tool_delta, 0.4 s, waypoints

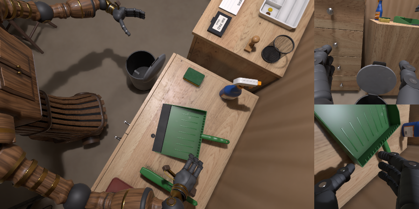R 134 837 -90, 38 76 53, 50 -65 58, 46, tips 0 -33 145, 23 30 146, 0 31 147, -23 31 146. L -136 993 686, 83 7 -55, -55 -1 -84, 126, tips 0 76 145, 23 -74 147, 0 -74 147, -23 -74 147. Camera 1740, -1 98 20, 100 1 0

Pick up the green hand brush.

R484514479490478557501t500500500i500500500m500500500r500500500 L500500500
